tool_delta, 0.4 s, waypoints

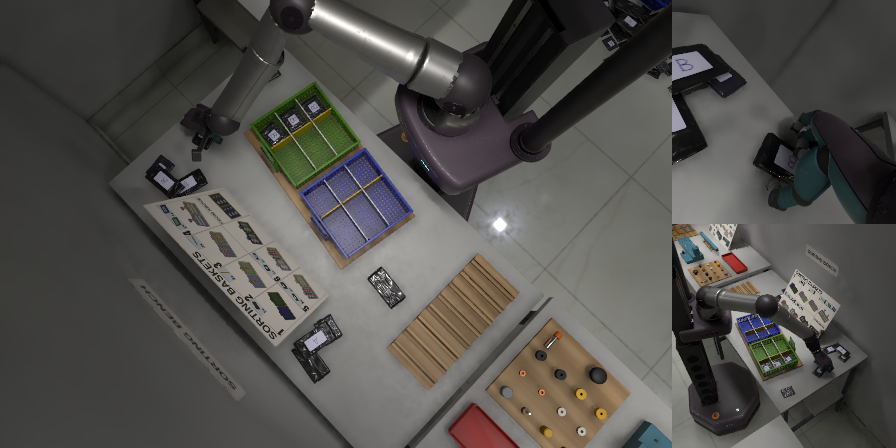R -374 1205 458, 0 100 0, -88 0 47, 41, tips 15 8 117, 15 85 118, 7 43 74, -10 40 66, -21 39 59. Base. Camera 1972, 0 99 16, 100 0 0

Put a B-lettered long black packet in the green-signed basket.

R500499513500500500489t501508490i501492490m500501499r500500499l500500499 B500500500
